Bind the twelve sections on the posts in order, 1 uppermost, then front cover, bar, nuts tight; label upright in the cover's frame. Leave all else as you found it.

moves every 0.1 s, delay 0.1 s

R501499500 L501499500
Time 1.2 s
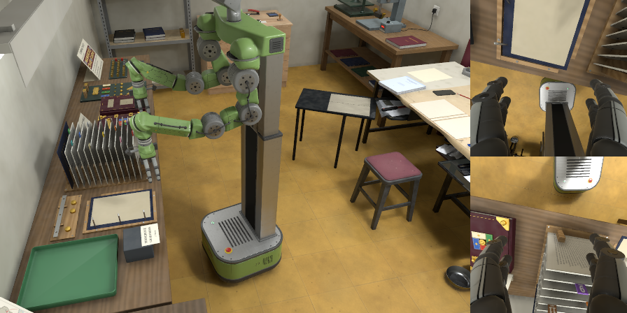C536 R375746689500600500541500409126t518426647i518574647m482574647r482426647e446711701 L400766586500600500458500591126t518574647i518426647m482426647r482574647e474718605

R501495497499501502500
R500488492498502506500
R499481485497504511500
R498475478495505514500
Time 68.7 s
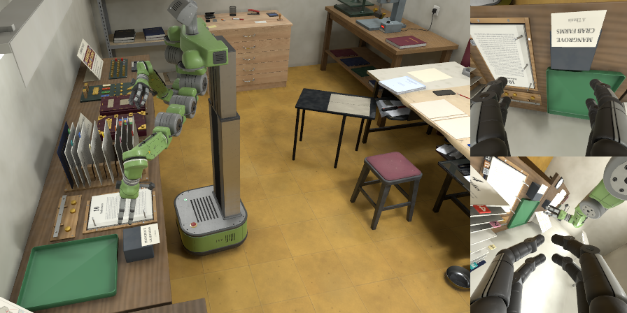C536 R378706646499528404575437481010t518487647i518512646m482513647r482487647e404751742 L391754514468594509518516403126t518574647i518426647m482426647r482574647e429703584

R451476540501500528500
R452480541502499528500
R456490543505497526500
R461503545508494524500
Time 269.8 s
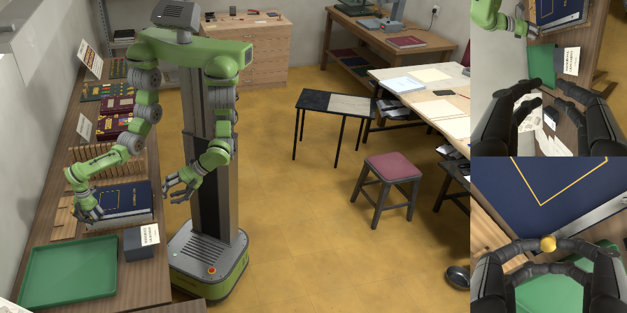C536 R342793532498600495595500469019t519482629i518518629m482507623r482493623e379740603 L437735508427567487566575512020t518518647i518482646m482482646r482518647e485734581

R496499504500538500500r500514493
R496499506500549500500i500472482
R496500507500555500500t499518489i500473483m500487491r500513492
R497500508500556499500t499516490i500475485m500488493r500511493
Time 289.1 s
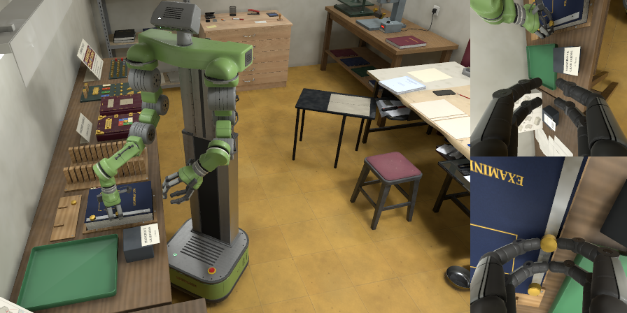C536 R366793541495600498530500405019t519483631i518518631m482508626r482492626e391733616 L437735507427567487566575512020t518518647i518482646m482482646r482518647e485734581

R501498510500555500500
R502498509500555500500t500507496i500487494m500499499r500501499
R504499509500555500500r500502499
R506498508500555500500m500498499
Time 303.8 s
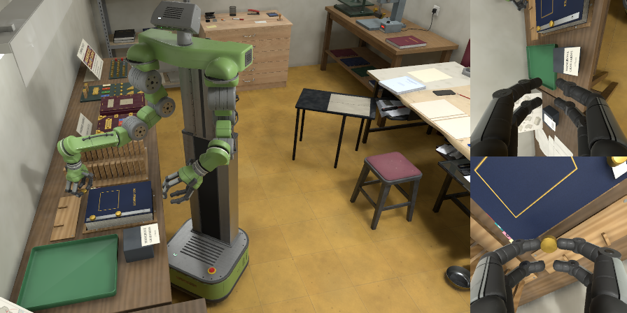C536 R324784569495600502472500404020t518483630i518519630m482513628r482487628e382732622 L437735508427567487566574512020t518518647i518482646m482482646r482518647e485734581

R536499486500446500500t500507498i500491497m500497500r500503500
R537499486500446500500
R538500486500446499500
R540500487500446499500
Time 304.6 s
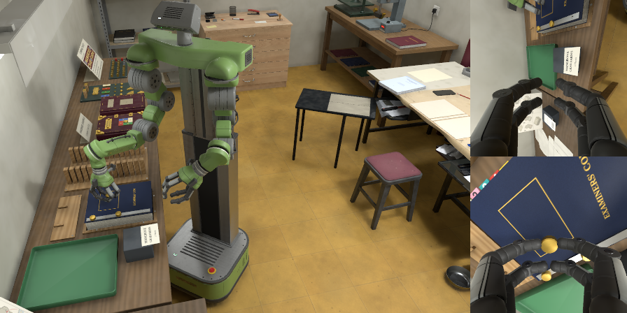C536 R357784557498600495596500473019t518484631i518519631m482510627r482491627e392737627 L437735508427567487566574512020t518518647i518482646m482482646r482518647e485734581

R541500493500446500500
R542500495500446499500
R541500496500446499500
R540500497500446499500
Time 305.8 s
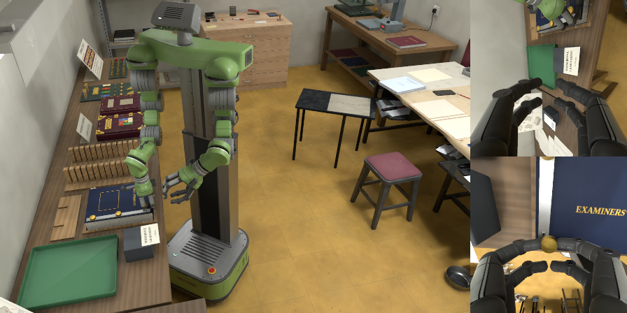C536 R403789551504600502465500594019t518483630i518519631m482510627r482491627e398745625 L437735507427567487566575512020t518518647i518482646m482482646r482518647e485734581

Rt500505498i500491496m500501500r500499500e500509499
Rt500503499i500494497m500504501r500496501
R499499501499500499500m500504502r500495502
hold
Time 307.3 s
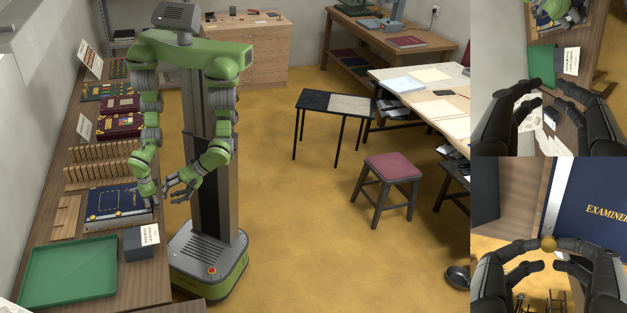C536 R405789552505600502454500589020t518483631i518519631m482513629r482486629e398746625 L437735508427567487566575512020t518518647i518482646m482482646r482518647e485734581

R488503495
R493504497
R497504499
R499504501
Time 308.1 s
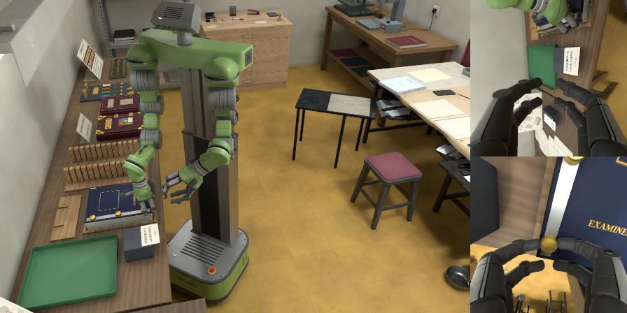C536 R400793549505600502454500589020t518483631i518519631m482513629r482486629e398748623 L437735508427567487566575512020t518518647i518482646m482482646r482518647e485734581

hold
R501499499500516500500
R501498497500532500500
R501498495500545500500r500501500
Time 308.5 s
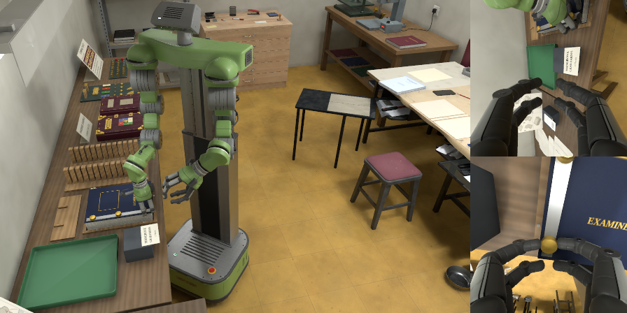C536 R400793549505600501468500595019t518483631i518519630m482513629r482486629e398748623 L437735508427567487566575512020t518518647i518482646m482482646r482518647e485734581

R500498494500551500500m500499499r500501499
R499498494500554500500t500504498i499493497m500498499r500502499
R498499494500555500500t500505497i499492496r500503498
R496499494500556500500t500506497i499491496m500497499
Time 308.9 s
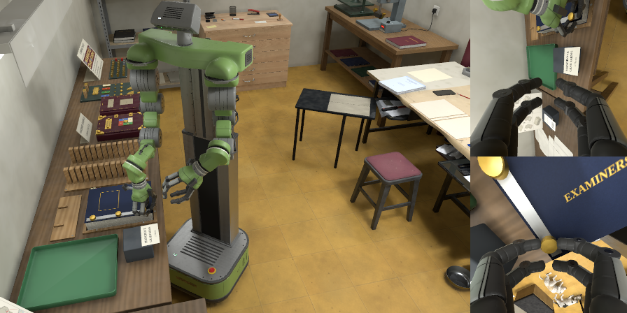C536 R400793546505600498539500592019t518483631i518519630m482512628r482487628e398745623 L437735508427567487566575512020t518518647i518482646m482482646r482518647e485734581

R495498495500555500500i499490496r500503499
R494498496500555500500i499490496m500498499
R493499498500555501500i499490495
R493499499500555501500i499490495
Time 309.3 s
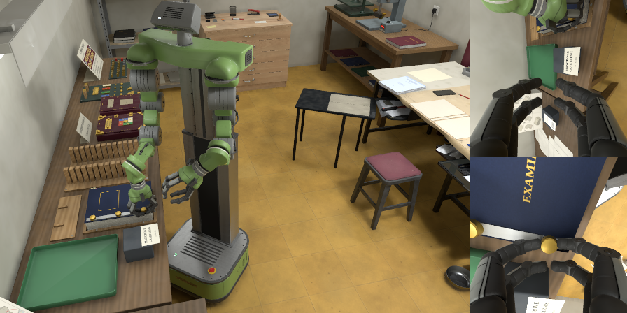C536 R398793544502600495593500536019t518484631i518519631m482510628r482490627e398742623 L437735508427567487566575512020t518518647i518482646m482482646r482518647e485734581

R493498501500555500500
R493498502499555500500
R493498503500555500500
R494499505500555500500
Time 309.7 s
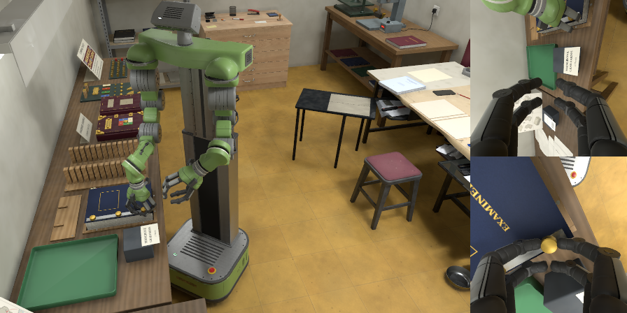C536 R394793544497600495587500450019t518484631i518518631m482510627r482491627e398739624 L437735508427567487566575512020t518518647i518482646m482482646r482518647e485734581

R494499506500556500500
R496498507500555500500
R497498508500555500500
R498498508500555500500
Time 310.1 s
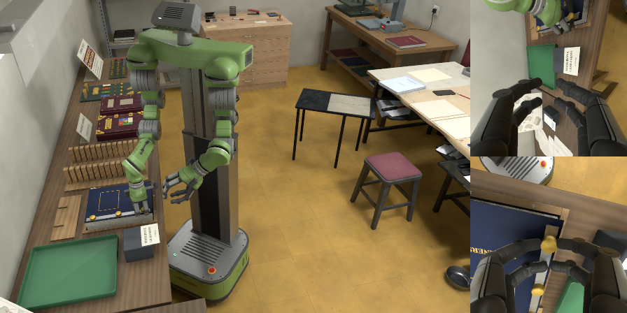C536 R393793546495600498534500406019t518483631i518518631m482510627r482491627e398736625 L437735507427567487566575512020t518518647i518482646m482482646r482518647e485734581

R500499509500555500500
R501499508500555500500
R503499508500555499500
R504498507500555499500
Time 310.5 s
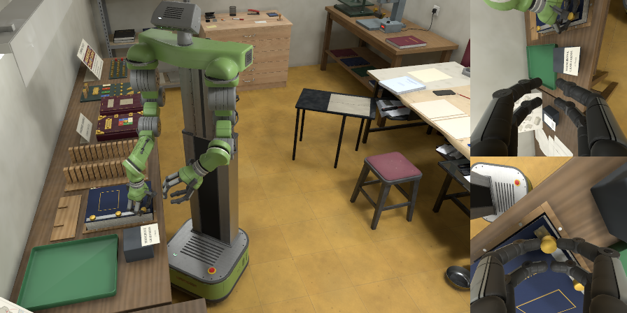C536 R393793549495600502457500410019t518483631i518518630m482510627r482491627e398731625 L437735507427567487566575512020t518518647i518482646m482482646r482518647e485734581

R505498507500556500500
R507499505500556500500
R507499504499554500500
R507498503499549499500
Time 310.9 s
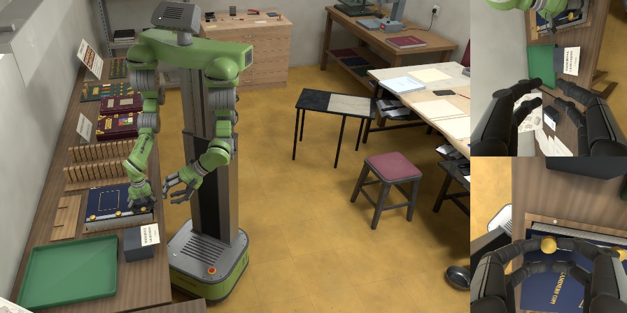C536 R396793551498600505403499477019t518483631i518518630m482510627r482491627e398726625 L437735507427567487566575512020t518518647i518482646m482482646r482518647e485734581

R506498502500540499500
R504499501500524500500
hold
Rt500506496i499491496
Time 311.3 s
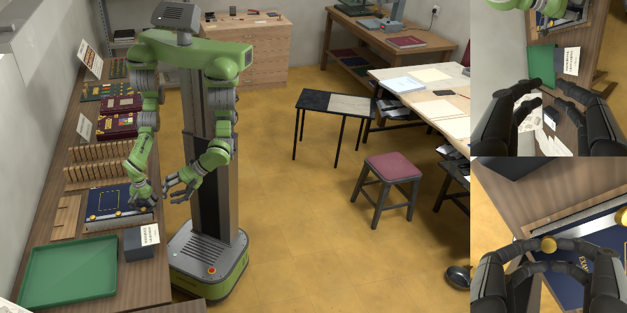C536 R397793551500600505401500515019t518483631i518518631m482510627r482491627e398725625 L437735507427567487566574512020t518518647i518482646m482482646r482518647e485734581

hold
R500499502t500505497i499493497
R500499502500498500500t500502499i500497499
R500499502500497500500t500499500i500501500m500501500r500499500
R499499503500495500500t500498500m500502500r500498500
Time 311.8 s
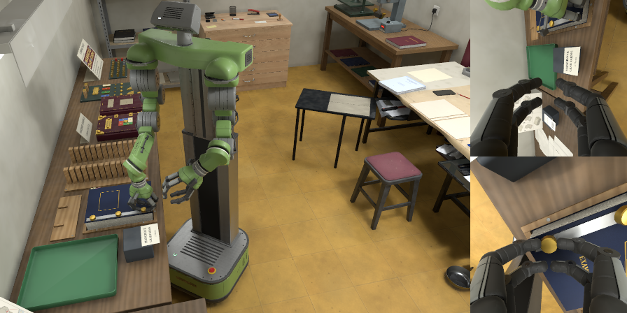C536 R397793551500600505401500515019t518483631i518519631m482510627r482491627e398725625 L437735507427567487566575512020t518518647i518482646m482482646r482518647e485734581

R498500503500492500500t500498500i500501499m500503500r500497500
R497500502500484500500t500497500i500502499m500503500r500497500
R496500501500475500500t500495500i500506500m500508501r500492501
R494500500500462500500t500494499i500506500m500509502r500490502
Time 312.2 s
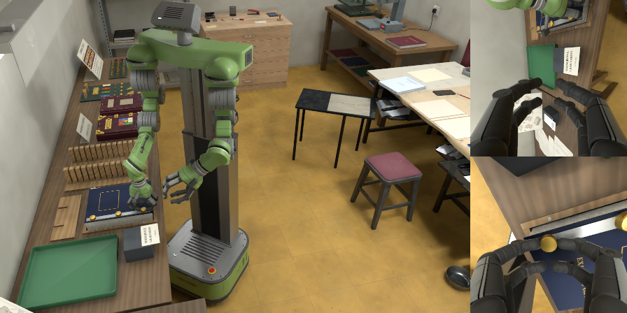C536 R397793552500600506400500502024t518480631i518521631m482512627r482488627e398725625 L437735508427567487566575512020t518518647i518482646m482482646r482518647e485734581

R493500499500451500500t500497499i500503500m500509502r500491502
R493500497500445500500i500499500m500506502r500494502
R493500496500444500500r500497502
R494500495500445499500
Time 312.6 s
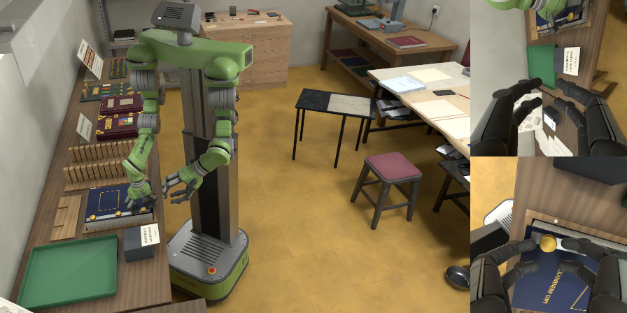C536 R394793551496600505419500441033t518476630i518525631m482522630r482478629e398728625 L437735508427567487566575512020t518518647i518482646m482482646r482518647e485734581

R496499494500445500500
R498499493500444500500t501501500
R499499493500444500500
R501499492500445500500
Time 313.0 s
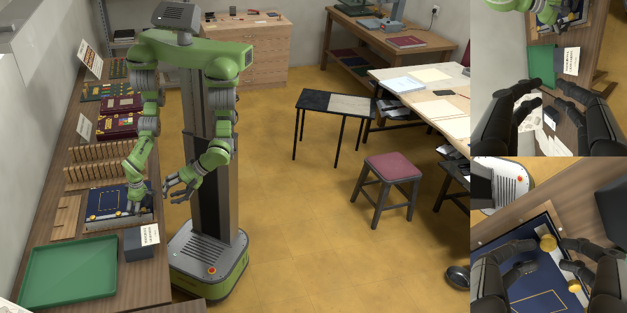C536 R392793548495600501496500400031t518476630i518524631m482523630r482477631e397733624 L437735508427567487566575512020t518518647i518482646m482482646r482518647e485734581

R503500493500445500500
R504500494500444500500
R505500495500444500500
R507499496499445500500
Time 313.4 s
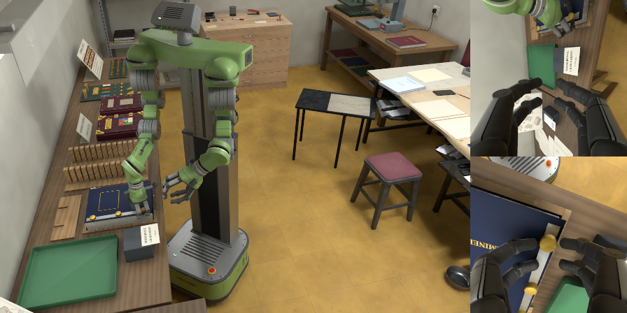C536 R393793544496600497569501428031t519477630i518524631m482523630r482477631e398736623 L437735507427567487566575512020t518518647i518482646m482482646r482518647e485734581

R508499497500445500500
R508499499500444500500
R509499500500444500500
R508500502500445500500
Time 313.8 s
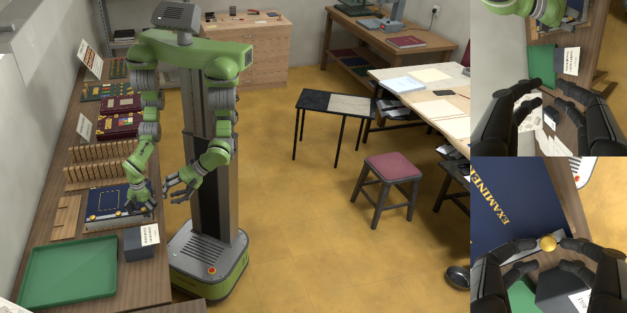C536 R396793543499600495599500489031t519477630i518524631m482523630r482477631e398738623 L437735508427567487566575512020t518518647i518482646m482482646r482518647e485734581

R508500504500445500500
R507500506500444500500
R506499507500444500500
R505499508500445500500
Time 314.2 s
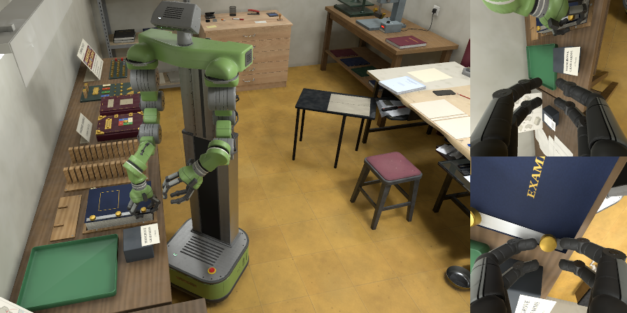C536 R400793544503600496577500564031t519477630i518524631m482523630r482477631e398740623 L437735507427567487566575512020t518518647i518482646m482482646r482518647e485734581

R503499508500446500500
R502499508500452500500
R501500507500460500500
R500500505500476500500
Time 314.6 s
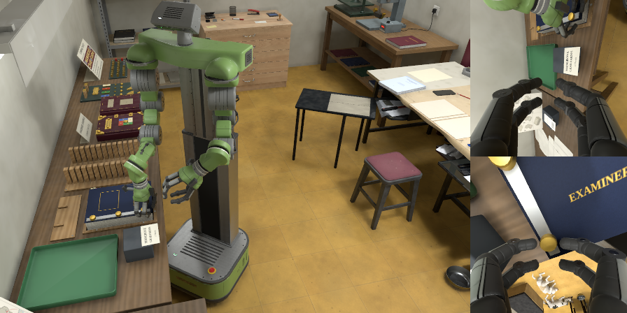C536 R401793547505600499504500600031t519477630i518524631m482523630r482477631e398743624 L437735508427567487566575512020t518518647i518482646m482482646r482518647e485734581

R499500502500491500500
hold
hold
Rt500503500i500497500m500498500r500503500
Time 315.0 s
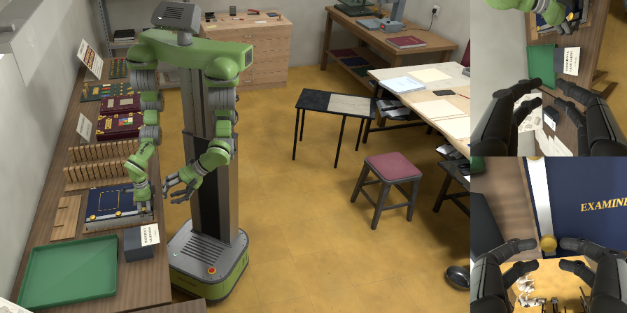C536 R401793548505600500490500599031t519477630i518524631m482523630r482477631e398743624 L437735508427567487566575512020t518518647i518482646m482482646r482518647e485734581

Rt500508500i500492500m500492500r500508500
Rt500501500i500497499m500497500r500503499
Rt500506497i500488495m500489495r500511495
Rt500512492i500480487m500481488r500519488
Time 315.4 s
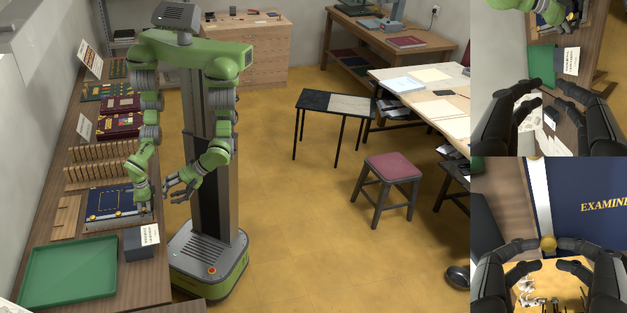C536 R401793548505600500490500600022t519481630i518519630m482517629r482483629e398743624 L437735508427567487566575512020t518518647i518482646m482482646r482518647e485734581

Rt500517489i500474482m500476483r500524483
R500498500500503500500i500476484m500484490r500516490
R500498498500515500500t499519490i500473482m500486494r500514493
R499498496500530500500
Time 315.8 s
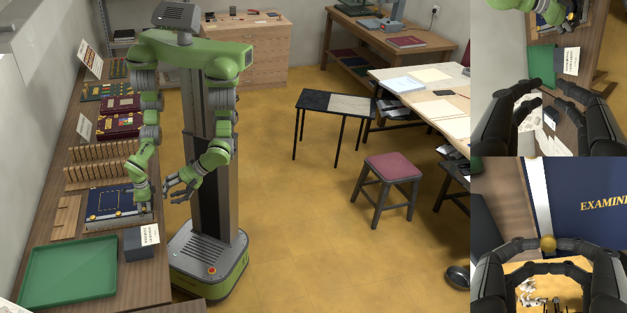C536 R401793548505600500494500600019t520482629i518517629m482506623r482494623e398743624 L437735507427567487566575512020t518518647i518482646m482482646r482518647e485734581

R498498495500544500500
R497499494500552500500i500472481m500486491
R496499495500555500500t500515490i500475484m500489493r500512492
R494499496500555500500t500512492i500478487m500493496r500508495
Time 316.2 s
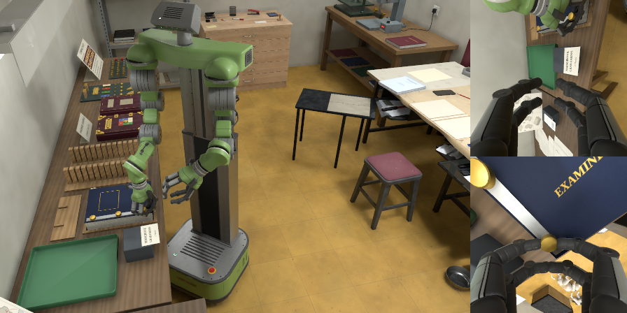C536 R400793545504600497555500584018t518484631i518518631m482505625r482494626e398741623 L437735507427567487566575512020t518518647i518482646m482482646r482518647e485734581

R493499497500555500500t500510494i500482490m500496498r500505497
R492499498500555500500t500508495i500485492m500499499r500502499
R492499500500555500500t500507495i500487493m500501500r500501499
R492499502500555500500t500506496i500488494m500501501r500499500
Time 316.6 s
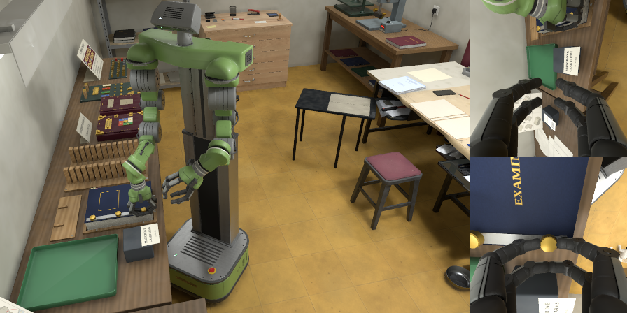C536 R397793543501600495598500520019t519483630i518518631m482506625r482494626e398738623 L437735507427567487566575512020t518518647i518482646m482482646r482518647e485734581

R492499503500556500500m500501501
R492499505500556500500i500487494r500501500
R493499506500555500500t500508496i500486493m500498499r500502499
R494499508500555500500
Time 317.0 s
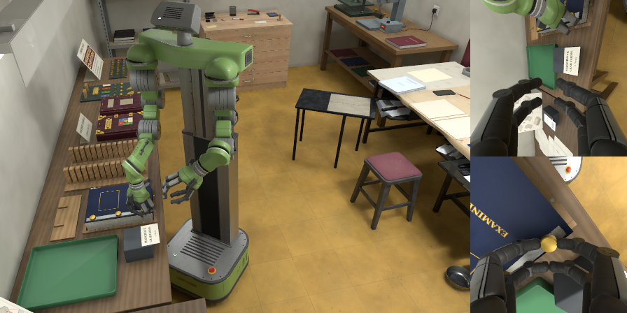C536 R394793544497600496582500443019t519483630i518518631m482507626r482493626e398735624 L437735507427567487566575512020t518518647i518482646m482482646r482518647e485734581

R495499509500555500500i500486492
R497499509500555500500e500495502
R499499510500555500500e500499502
R500499510500555499500e500500502
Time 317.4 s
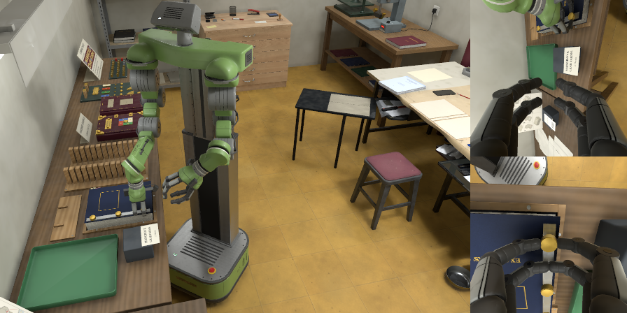C536 R392793547494600499517500401018t519483630i518518631m482507626r482493626e398732625 L437735507427567487566575512020t518518647i518482646m482482646r482518647e485734581

R502499510500555499500e500501502
R503498509500555500500e500500502
R505498508500555500500t500507497i500487493m500499500e500501502
R506498507500555500500e500499502
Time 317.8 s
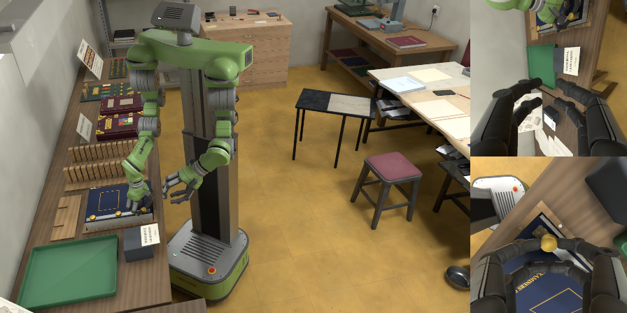C536 R393793551496600504434500425019t519483630i518518631m482507626r482493626e398732626 L437735507427567487566575512020t518518647i518482646m482482646r482518647e485734581

R507498506499555500500e500499501
R508499504500555500500e500500501
R509499503500556500500t500506496m500500499r500501500e500500500
R509498501500555500500i500488493r500500499e500497500
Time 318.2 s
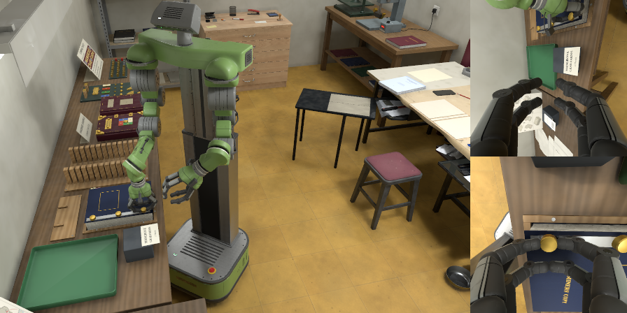C536 R396793552499600506401500485019t519483630i518518631m482507626r482493626e398732626 L437735508427567487566575512020t518518647i518482646m482482646r482518647e485734581

R507498500499549500500t500506497r500500499e500499500
R506498499499540500500t500507497i500487493
R504499500500524500500t500508496i500486492m500498499r500502499
R502498501500509500500t500509495i500485492m500497499r500503499
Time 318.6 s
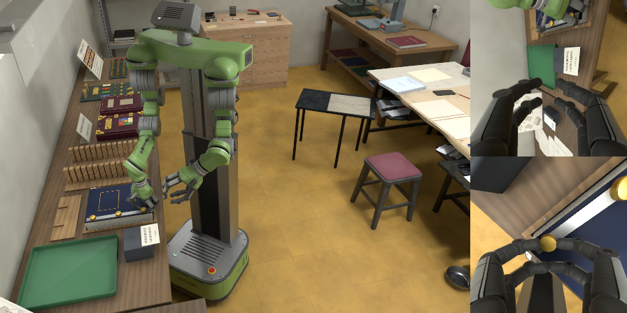C536 R399793552503600505412500547019t519483631i518518631m482507626r482493625e398732626 L437735508427567487566575512020t518518647i518482646m482482646r482518647e485734581

hold
R500499501
Rt500507496i500488494m500498499r500502499
R500498501499499500500t500502499i500496499m500499500r500501500
R500498501499498500500t500499500i500501500m500501500r500499500
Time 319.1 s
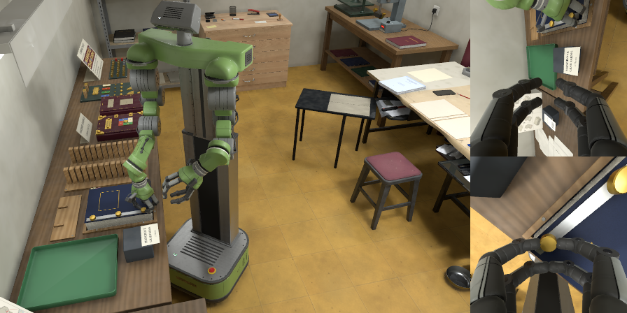C536 R399793552503600505413500550019t519483630i518518631m482507626r482493626e398731626 L437735508427567487566575512020t518518647i518482646m482482646r482518647e485734581

R499499502500496500500t500499500
R499499502500492501500t500498500i500501500m500502500r500498500
R498499502500484501500t500498500i500502500m500503500r500497500
R496500503500474500500t500495499i500505499m500508501r500492501
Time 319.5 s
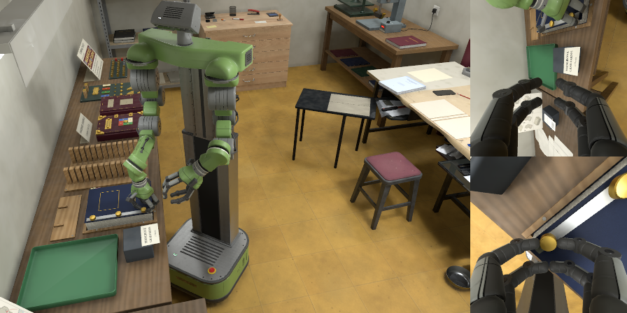C536 R398793552502600505408500538024t519480631i518520632m482509626r482491626e398731626 L437735508427567487566575512020t518518647i518482646m482482646r482518647e485734581

R494500502500461500500t500495500i500508499m500512503r500488503
R492500501500450500500t500497500i500505500m500511504r500489504
R491499500500445500500i500501500m500508503r500492503
R492499499500444500500i500497500m500505502r500495502
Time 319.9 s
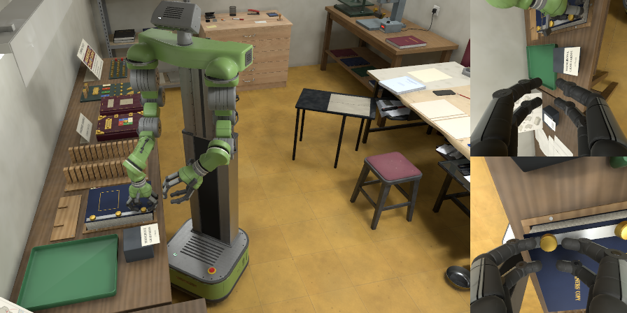C536 R395793552499600505403500474034t519476631i518526631m482521630r482480629e398734626 L437735508427567487566575512020t518518647i518482646m482482646r482518647e485734581

R493500497500444500500t499501500
R494500495500444500500
R495499494500444500500
R496499493500444500500
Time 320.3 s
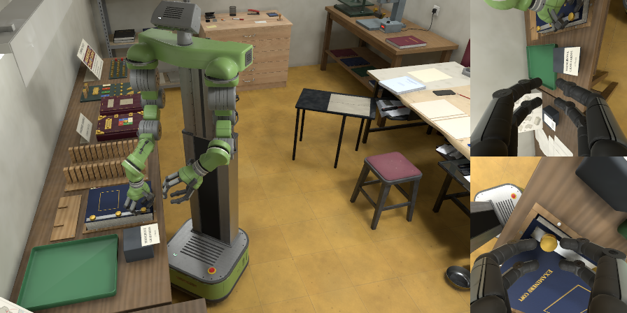C536 R393793550496600503444500417031t518476631i518523631m482523630r482477630e398737625 L437735508427567487566575512020t518518647i518482646m482482646r482518647e485734581

R498499493500444500500
R499499493500444500500
R501500493500444500500
R503500493499444500500
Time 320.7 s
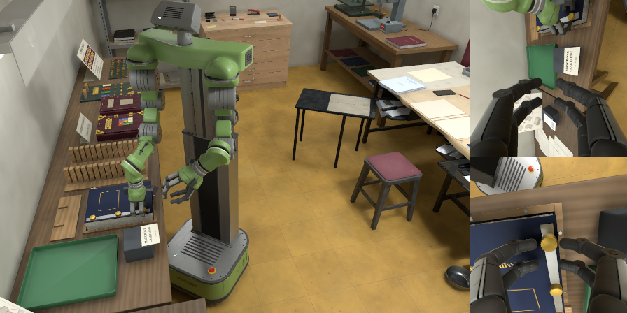C536 R392793547495600499521500402031t518477631i518523631m482523630r482477630e397740624 L437735508427567487566575512020t518518647i518482646m482482646r482518647e485734581

R505500494500444500500
R506499495500443500500
R507499496500443500500
R508499498500444500500
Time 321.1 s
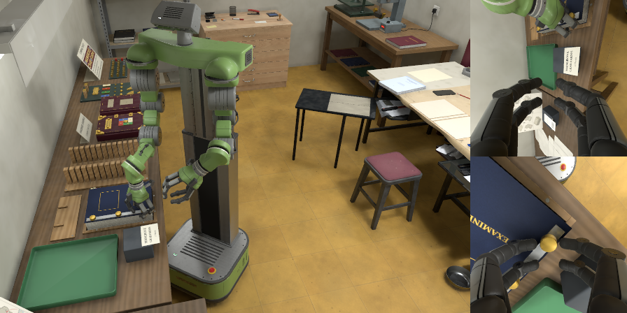C536 R394793544497600496586500448031t518477631i518523631m482523630r482477630e398743623 L437735508427567487566575512020t518518647i518482646m482482646r482518647e485734581

R509499500500445500500
R509499501500444500500
R508500503500444500500
R507500504500444500500
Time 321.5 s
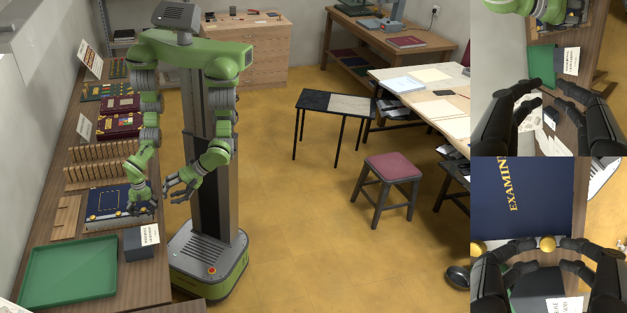C536 R398793544501600495593500536031t518477631i518523631m482523630r482477630e398746622 L437735508427567487566575512020t518518647i518482646m482482646r482518647e485734581

R507500506500444500500
R506500507500444500500
R504499508500444500500
R503499509500445499500
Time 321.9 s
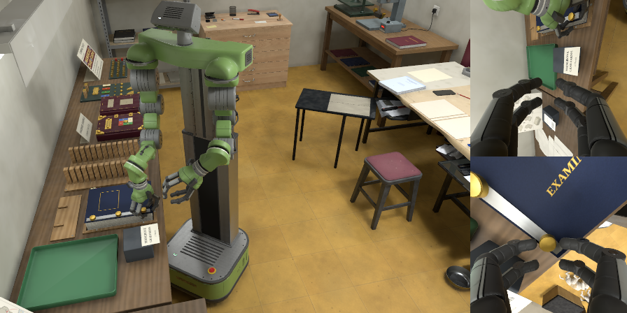C536 R401793546504600498548500588031t518477631i518523631m482523630r482477630e398747622 L437735508427567487566575512020t518518647i518482646m482482646r482518647e485734581

R501499508500451499500
R500500507500459500500
R500500505500476500500
R500500503500491500500
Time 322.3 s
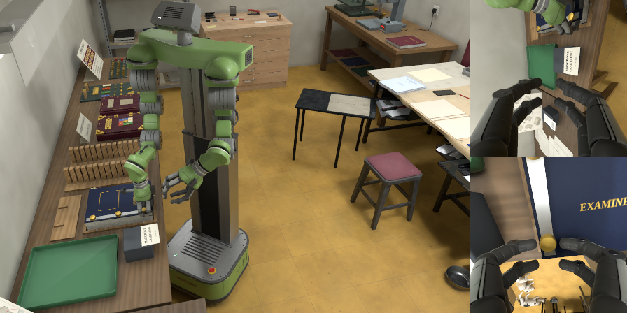C536 R401793549505600501485500599031t518477631i518523631m482523630r482477630e398749623 L437735508427567487566575512020t518518647i518482646m482482646r482518647e485734581

R500499501
hold
Rt500503500i500497500m500497500r500502500
Rt500509500i500491500m500492500r500508500
Rt500502499i500497499m500498499r500502499
